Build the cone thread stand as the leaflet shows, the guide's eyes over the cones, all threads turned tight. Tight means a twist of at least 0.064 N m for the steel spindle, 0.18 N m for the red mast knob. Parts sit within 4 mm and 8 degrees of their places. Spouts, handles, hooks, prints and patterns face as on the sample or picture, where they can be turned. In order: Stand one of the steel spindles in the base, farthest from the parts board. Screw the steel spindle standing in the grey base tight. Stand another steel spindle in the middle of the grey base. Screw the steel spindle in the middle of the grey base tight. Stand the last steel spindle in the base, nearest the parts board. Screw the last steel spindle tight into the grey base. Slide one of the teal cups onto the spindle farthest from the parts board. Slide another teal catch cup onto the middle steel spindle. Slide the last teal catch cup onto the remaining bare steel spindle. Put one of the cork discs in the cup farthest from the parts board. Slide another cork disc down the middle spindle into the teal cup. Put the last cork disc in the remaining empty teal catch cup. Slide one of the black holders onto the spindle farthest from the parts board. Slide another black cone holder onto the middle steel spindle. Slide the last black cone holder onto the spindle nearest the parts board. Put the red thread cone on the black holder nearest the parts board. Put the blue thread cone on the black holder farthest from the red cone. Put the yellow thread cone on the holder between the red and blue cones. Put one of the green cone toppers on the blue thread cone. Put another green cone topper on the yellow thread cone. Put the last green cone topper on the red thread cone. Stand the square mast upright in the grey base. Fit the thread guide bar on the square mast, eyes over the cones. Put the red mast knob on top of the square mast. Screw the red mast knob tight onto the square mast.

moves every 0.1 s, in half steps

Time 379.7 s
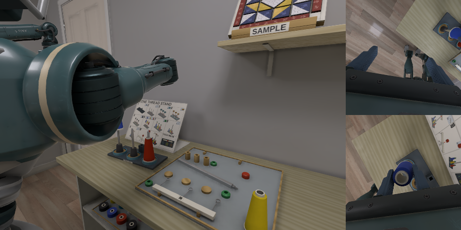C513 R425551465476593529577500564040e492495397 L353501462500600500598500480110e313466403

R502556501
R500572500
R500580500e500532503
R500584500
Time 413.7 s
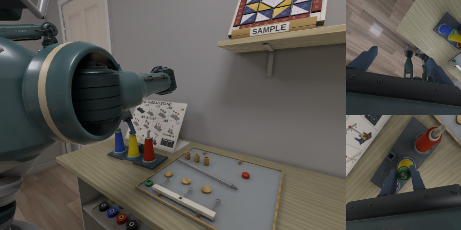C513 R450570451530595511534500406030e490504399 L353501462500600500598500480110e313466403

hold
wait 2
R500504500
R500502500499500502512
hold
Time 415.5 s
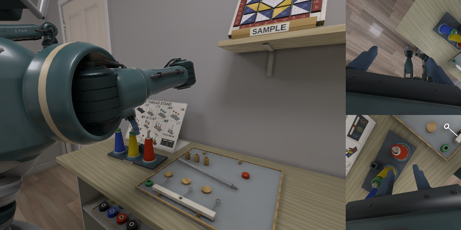C513 R460565430530595508523501403045e508499389 L353501462500600500598500480110e313466403

R538556419497514500500
R537560421500512500500
R536560422500512500500
R536560422500512500500
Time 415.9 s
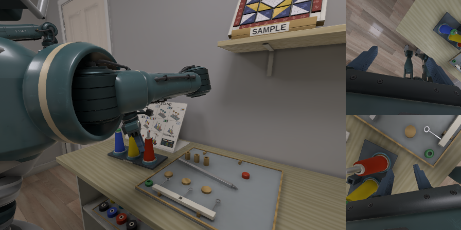C513 R468577413530595505514500401045e518505381 L353501462500600500598500480110e313466403

R536558422500512500500e536524462
R532552430500510500500
R529542440498510499500
R522530453
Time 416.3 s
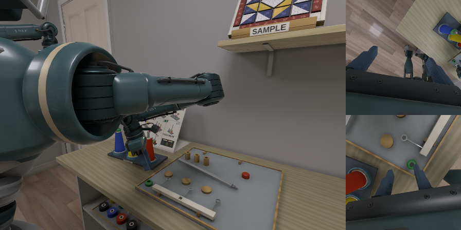C513 R475588397531595502506501400045e525510373 L353501462500600500598500480110e313466403

R515520468500504500500
R508510485
hold
R500500500
hold
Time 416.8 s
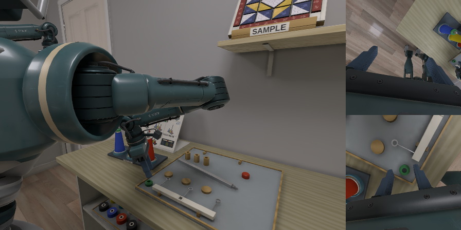C513 R477591393531595502504501400045e527512370 L353501462500600500598500480110e313466403

R500502500
R502512501498502499500
R503524503
R500538503
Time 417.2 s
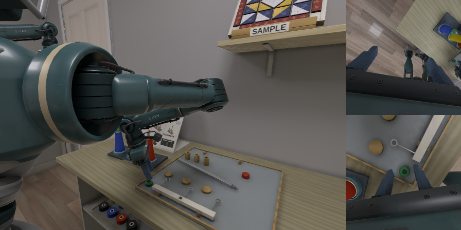C513 R477594393531595501503500400045e526514371 L353501462500600500598500480110e313466403

R500546500
R500540500
R500530500
R499518502e495504506
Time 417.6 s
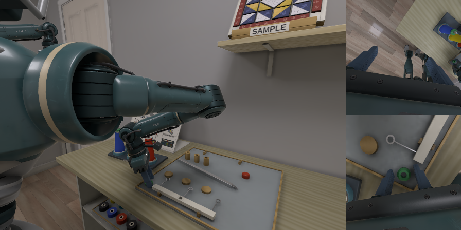C513 R477602393531595501503500400045e525518372 L353501462500600500598500480110e313466403

R500510500
hold
hold
R500502500499500502460
R500502500500500500460
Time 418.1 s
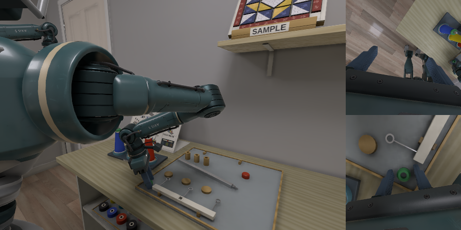C513 R477603393531595500503499400041e525518372 L353501462500600500598500480110e313466403

R500500503500500500460
hold
hold
hold
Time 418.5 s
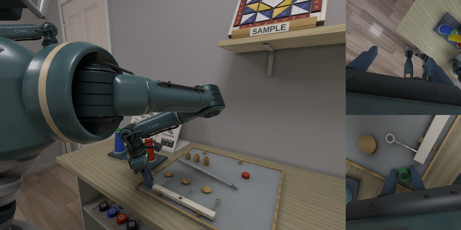C513 R477603393531595500503499400030e525518372 L353501462500600500598500480110e313466403

R500490500
R500476500
R499456504
R496442510
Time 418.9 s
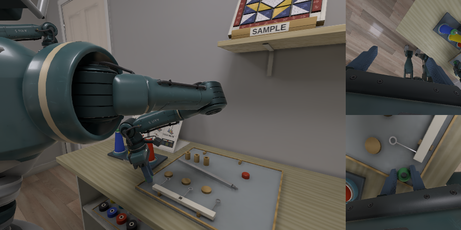C513 R477596394531595500503499400030e525516371 L353501462500600500598500480110e313466403

R493426523
R490418536e492454515
R485416551500502500500e483450522
R480416562
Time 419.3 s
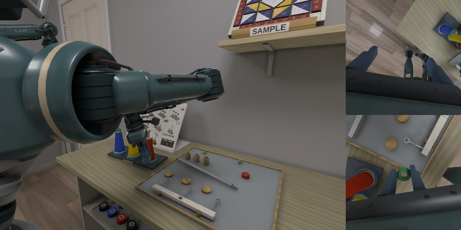C513 R474579403531595500502499400030e524507374 L353500462500600500598500480110e313465403

R476422570500502500500
R475430574500502500500
R476436582500502500500
R473442585500502500500
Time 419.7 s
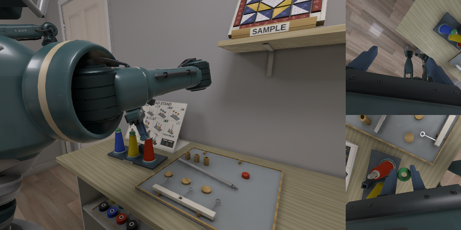C513 R469564420531595499501499400030e517499381 L353501462500600500598500480110e313465403

R474460581
R478476574503502500500
R483494556
R488506538500502500500
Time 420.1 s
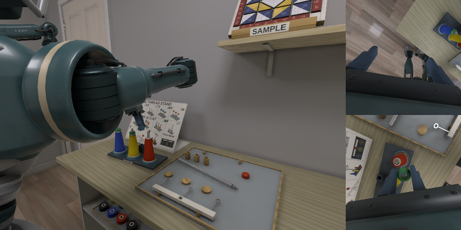C513 R464559434531595499499499400030e507497389 L353501462500600500598500480110e313465403

R494508519500500500500
hold
hold
hold
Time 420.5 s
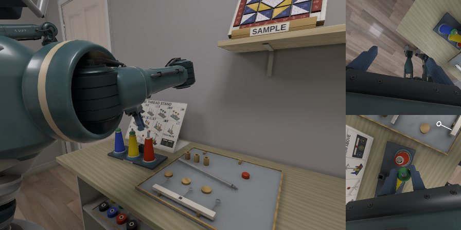C513 R464560436531595499500500400030e506498390 L353501462500600500598500480110e313465403

R517500504
R533502508
R539504507
R532506506
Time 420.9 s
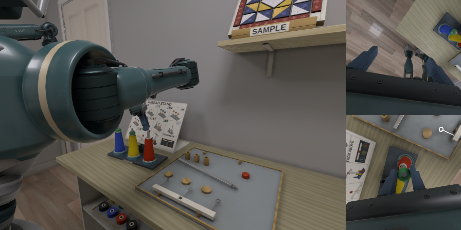C513 R470561437531595499500500400030e509498388 L353501462500600500598500480110e313465403

R520508504
R510512504
R504516501
R501518498
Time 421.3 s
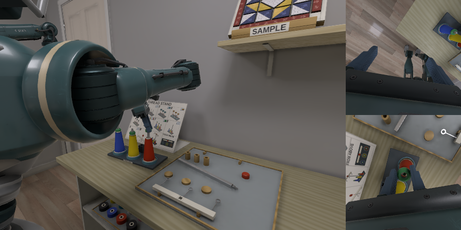C513 R472563438531595499500499400030e510500387 L353501462500600500598500480110e313465403

R500522500
R500524500
R500532500
R502536501e497510503
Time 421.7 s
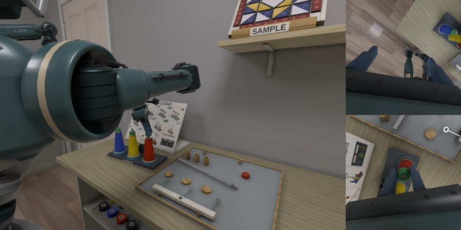C513 R472569438531595499500500400030e510502388 L353501462500600500598500480110e313465403

R502528501 Le502506501
R500514500
R500508500
hold
hold
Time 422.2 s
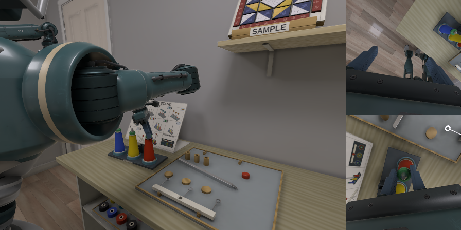C513 R472570438531595499500500400030e509503388 L353501462500600500598500480110e313466403

R502504501
R502500501500500500512
hold
hold
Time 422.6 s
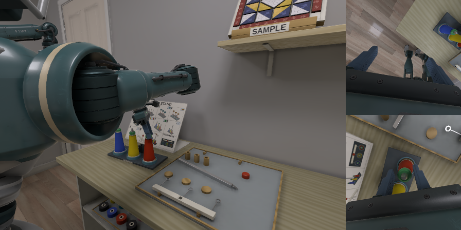C513 R472570438531595499500500400042e509503388 L353501462500600500598500480110e313466403

hold
R501498498
R505486497502502501500
R512476495505506504500
R526476488511510509500
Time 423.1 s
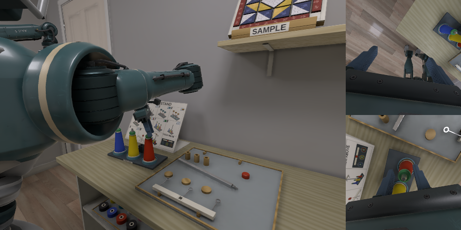C513 R474567437529596501497502400042e511502386 L353501462500600500598500480110e313466403

R540486482515514516500
R554496478517518520500
R559506475517520523500e568506419
R562514475517520526500
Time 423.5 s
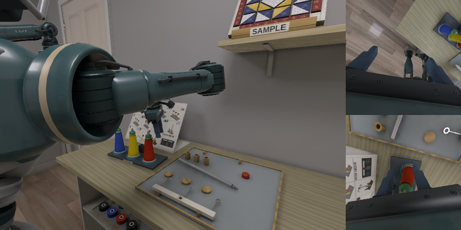C513 R486567432515598511482513403042e525502372 L353501462500600500598500480110e313466403

R562518475517522526487
R562520475517522526500
R561522473516520527500
R561526473515520529500
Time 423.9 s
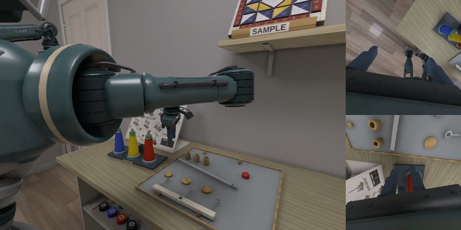C513 R499571426497598522463519409029e536507352 L353501462500600500598500480110e313466403

R562526475513522527500
R562528475512522529500
R562528475512520529500
R562530475511518530500
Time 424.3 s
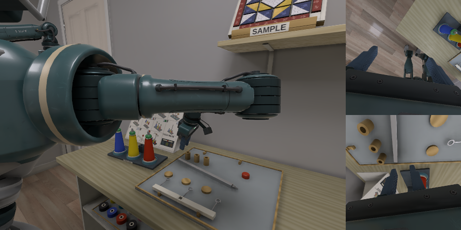C513 R512578420481593532446517418029e540511333 L353501462500600500598500480110e313466403

R561532473509518532500
R561534473509520532500
R561534473508518531500
R557532478508516528500
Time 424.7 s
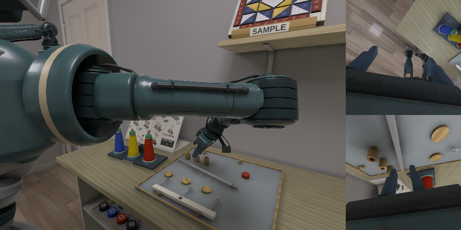C513 R525585414465584542432508427029e540512322 L353501462500600500598500480110e313466403

R548530481506514524500
R534524485503510518500
R523518488501506514500
hold
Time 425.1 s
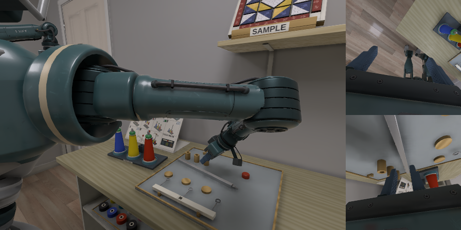C513 R532590411458578546426500432029e540513321 L353501462500600500598500480110e313466403

R504504498500502503500
hold
R500500500
R500502500
R497512497e502494504
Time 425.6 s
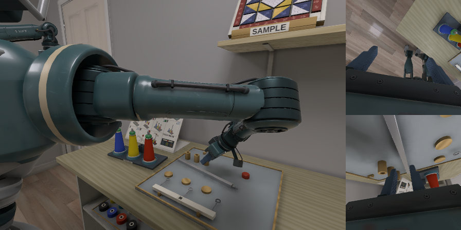C513 R533590411458578547426500433029e540513321 L353501462500600500598500480110e313466403

R495526496498500499500
R497538497
R498548499
R500544500
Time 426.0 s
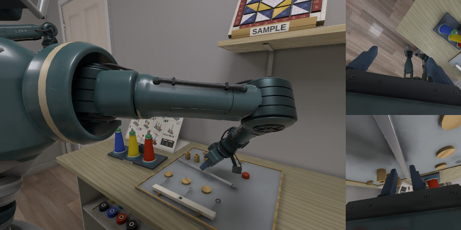C513 R532598411458578546426500433029e540514324 L353501462500600500598500480110e313466403

R500532500
R500520500
R500510500
hold
